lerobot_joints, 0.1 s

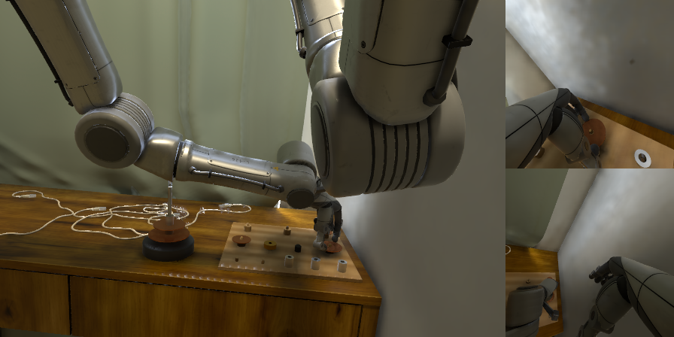R joints 34 -9 -33 113 -15 -116 35, 562 13 370, 0 0 -100, 100 0 0, 104, tips 9 -10 133, 25 112 135, 7 113 135, -11 113 131. L joints 23 11 -42 70 -5 -50 64, 665 80 27, 4 -17 -98, -99 -13 -2, 30, tips 14 -18 124, 17 -80 124, 7 -47 80, -11 -43 71. Torso joints 887. Camera 26 -244 323, 72 67 -18, 68 -73 7
{"right_j1.pos": 33.7, "right_j2.pos": -9.4, "right_j3.pos": -32.6, "right_j4.pos": 113.0, "right_j5.pos": -14.8, "right_j6.pos": -115.5, "right_j7.pos": 35.5, "right_grip.pos": 100, "right_thumb_x.pos": 8.8, "right_thumb_y.pos": -9.9, "right_thumb_z.pos": 133.1, "right_index_x.pos": 24.9, "right_index_y.pos": 112.2, "right_index_z.pos": 134.9, "right_middle_x.pos": 6.5, "right_middle_y.pos": 112.7, "right_middle_z.pos": 135.3, "right_ring_x.pos": -11.4, "right_ring_y.pos": 113.1, "right_ring_z.pos": 131.4, "left_j1.pos": 23.5, "left_j2.pos": 10.6, "left_j3.pos": -42.0, "left_j4.pos": 70.1, "left_j5.pos": -5.0, "left_j6.pos": -50.4, "left_j7.pos": 63.9, "left_grip.pos": 29, "left_thumb_x.pos": 14.2, "left_thumb_y.pos": -17.8, "left_thumb_z.pos": 123.6, "left_index_x.pos": 16.6, "left_index_y.pos": -79.9, "left_index_z.pos": 124.0, "left_middle_x.pos": 7.1, "left_middle_y.pos": -47.4, "left_middle_z.pos": 80.5, "left_ring_x.pos": -10.7, "left_ring_y.pos": -43.5, "left_ring_z.pos": 71.2, "t1.pos": 887.2}

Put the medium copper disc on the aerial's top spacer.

{"right_j1.pos": 33.7, "right_j2.pos": -9.4, "right_j3.pos": -32.6, "right_j4.pos": 113.0, "right_j5.pos": -14.8, "right_j6.pos": -115.5, "right_j7.pos": 35.5, "right_grip.pos": 100, "right_thumb_x.pos": 8.8, "right_thumb_y.pos": -9.9, "right_thumb_z.pos": 133.1, "right_index_x.pos": 24.9, "right_index_y.pos": 112.2, "right_index_z.pos": 134.9, "right_middle_x.pos": 6.5, "right_middle_y.pos": 112.7, "right_middle_z.pos": 135.4, "right_ring_x.pos": -11.4, "right_ring_y.pos": 113.0, "right_ring_z.pos": 131.4, "left_j1.pos": 23.4, "left_j2.pos": 10.6, "left_j3.pos": -42.0, "left_j4.pos": 70.1, "left_j5.pos": -5.0, "left_j6.pos": -50.3, "left_j7.pos": 63.9, "left_grip.pos": 13, "left_thumb_x.pos": 14.2, "left_thumb_y.pos": -23.5, "left_thumb_z.pos": 123.9, "left_index_x.pos": 17.6, "left_index_y.pos": -72.9, "left_index_z.pos": 121.9, "left_middle_x.pos": 7.1, "left_middle_y.pos": -47.4, "left_middle_z.pos": 76.5, "left_ring_x.pos": -10.7, "left_ring_y.pos": -43.5, "left_ring_z.pos": 68.2, "t1.pos": 887.2}
